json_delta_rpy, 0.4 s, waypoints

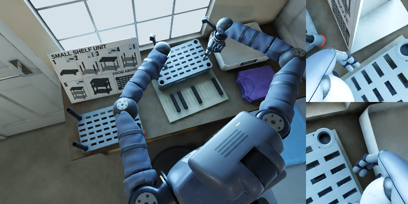R 528 -402 999, -19 51 -84, 32 -78 -54, 58, tips 15 11 124, 24 83 126, 6 83 125, -10 40 66, -22 40 59. L 566 -118 1001, -7 -46 -88, -13 -88 47, 73, tips 15 -3 124, 24 -90 126, 6 -91 125, -10 -40 67, -21 -39 59. Base. Camera 135 170 1976, 29 -17 -94, -51 -86 0

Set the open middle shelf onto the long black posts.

{"right": {"position": {"x": 1.2, "y": 11.4, "z": -21.6}, "rotation": {"roll": 0.0, "pitch": -0.1, "yaw": 0.0}, "thumb": {"thumb_x": 0.1, "thumb_y": -0.1, "thumb_z": 0.0}, "index": {"index_x": 0.0, "index_y": -0.1, "index_z": 0.0}, "ring": {"ring_x": 0.0, "ring_y": 0.1, "ring_z": -0.8}, "little": {"little_x": 0.6, "little_y": -0.1, "little_z": -0.9}}, "left": {"position": {"x": -1.5, "y": -7.4, "z": -21.9}, "rotation": {"roll": 0.0, "pitch": -0.1, "yaw": 0.0}, "thumb": {"thumb_x": 0.0, "thumb_y": -0.2, "thumb_z": 0.0}, "index": {"index_x": 0.0, "index_y": -0.2, "index_z": 0.0}, "middle": {"middle_x": 0.0, "middle_y": 0.2, "middle_z": 0.0}, "ring": {"ring_x": -0.1, "ring_y": 0.0, "ring_z": -0.2}, "little": {"little_x": 0.3, "little_y": 0.0, "little_z": 0.0}}}
